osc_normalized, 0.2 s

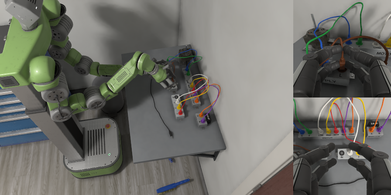R 631 -101 194, 62 0 -78, 0 -100 0, 24, tips 18 -20 147, 18 20 146, -18 20 147, -18 -20 147. L 660 107 68, 95 14 -26, 14 -99 -4, 0, tips 19 8 144, 18 -7 144, -18 -10 145, -18 12 145. Base. Camera 440 -899 1246, 3 56 -82, 99 -14 -6

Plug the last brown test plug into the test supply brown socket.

[0.000, 0.000, 0.000, 0.000, 0.000, 0.000, 0.61, 0.000, 0.000, 0.000, 0.000, 0.000, 0.000, 0.000, 0.000, 0.000, 0.000, 0.000, 0.000, 0.000, 0.001, -0.037, 0.000, 0.000, 0.000, 1.00, 0.000, 0.000, 0.000, 0.000, 0.000, 0.000, 0.000, 0.000, 0.000, 0.000, 0.000, 0.000, 0.000, 0.000, 0.000]
